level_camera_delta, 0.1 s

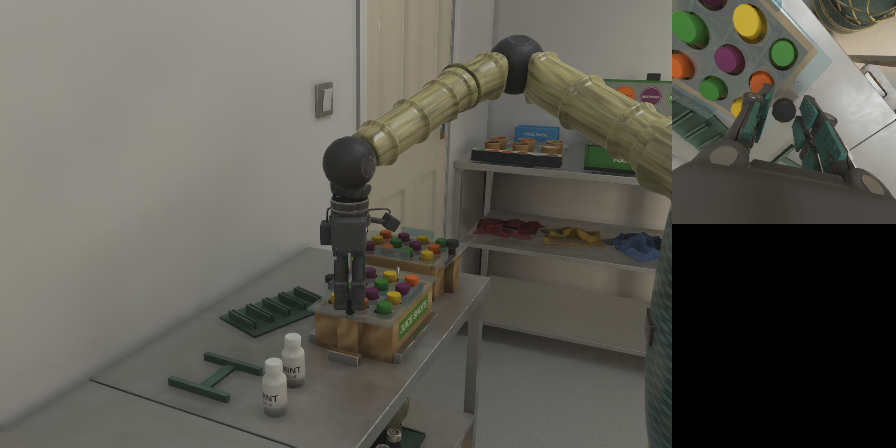R 19 457 1045, 0 100 0, -8 0 -100, 37. Base. Camera 1399, 0 30 95, 100 1 0

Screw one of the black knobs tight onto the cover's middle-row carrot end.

R500500500500452500500 B500500500
